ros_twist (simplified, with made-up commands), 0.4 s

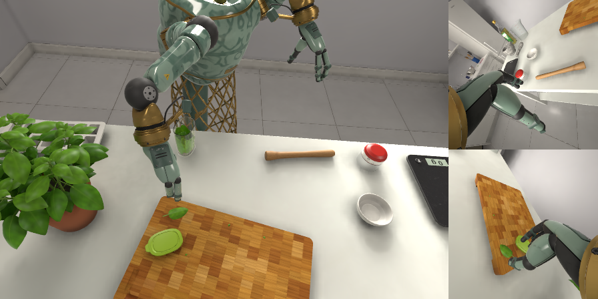R 430 -465 1020, -1 3 -100, 92 -38 -2, 26, tips 13 13 105, 13 66 105, 6 37 62. L 403 -5 1090, 0 0 -100, -100 0 0, 81, tips 13 10 103, 18 -89 104, 3 -89 105. Camera 677 -586 1505, -41 44 -80, 68 73 6

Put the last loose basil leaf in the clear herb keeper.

right_twist: {linear: {x: 0.030, y: -0.029, z: -0.028}, angular: {x: -0.03, y: 0.02, z: -0.05}}
right_gripper: {position: 0.026}
right_thumb: {thumb_x: 0.000, thumb_y: 0.000, thumb_z: 0.000}
right_index: {index_x: 0.000, index_y: 0.000, index_z: 0.000}
right_middle: {middle_x: 0.000, middle_y: 0.000, middle_z: 0.000}
left_twist: {linear: {x: 0.000, y: -0.001, z: 0.000}, angular: {x: 0.00, y: 0.00, z: 0.00}}
left_gripper: {position: 0.081}
left_thumb: {thumb_x: 0.000, thumb_y: 0.000, thumb_z: 0.000}
left_index: {index_x: 0.000, index_y: 0.000, index_z: 0.000}
left_middle: {middle_x: 0.000, middle_y: 0.000, middle_z: 0.000}
